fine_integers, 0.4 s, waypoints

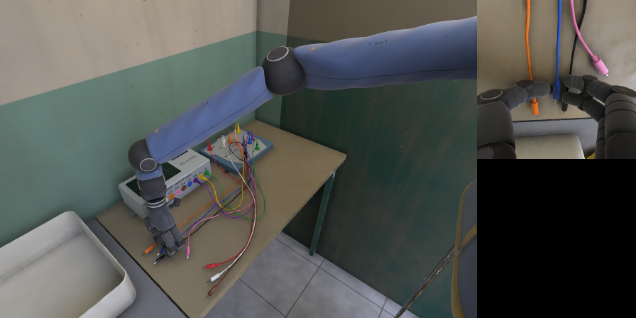R 836 170 7, -10 12 -99, -99 8 11, 19, tips 0 -22 158, 15 20 160, -15 21 161. Base. Camera 309 452 778, 48 -64 -60, -81 -59 -2
83608,17035,726,-21177,23041,2474,1942,0,-2158,15840,1517,1989,16001,-1517,2078,16091,0,0,0

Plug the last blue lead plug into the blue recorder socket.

83549,16772,218,-21178,23025,2431,1918,0,-2154,15840,1517,2045,15997,-1517,2033,15986,-4,-10,-7
